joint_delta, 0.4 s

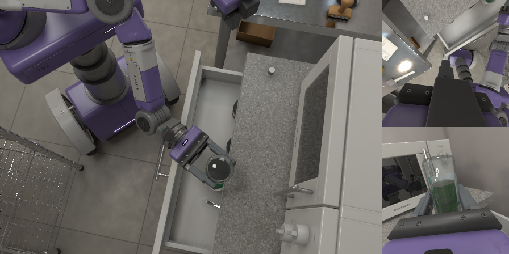R joints -61 110 -57 86 45 -63 -145, 626 105 234, 95 26 17, 28 -96 -5, 60. L joints 10 8 0 113 -23 58 3, 377 295 371, 0 0 -100, 0 -100 0, 0. Torso joints 281. Camera 675 -11 1040, -22 14 -97, 56 83 0

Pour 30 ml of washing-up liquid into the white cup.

R498502496501500501493490
